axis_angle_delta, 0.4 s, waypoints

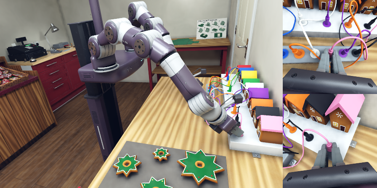R 651 -306 910, 58 41 -71, 58 -82 0, 16. L 543 -70 904, 69 -11 -71, -16 -99 0, 11. Base. Camera 543 -915 1359, -36 83 -43, 93 34 -11

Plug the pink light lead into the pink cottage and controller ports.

right position: 0.0 0.0 0.2; rotation: 0.94 -0.33 -0.03 0.5; gripper: 2.2
left position: 0.0 0.0 0.0; rotation: 0.93 0.22 -0.31 0.2; gripper: 2.2
base: 0.0 0.0 0.0
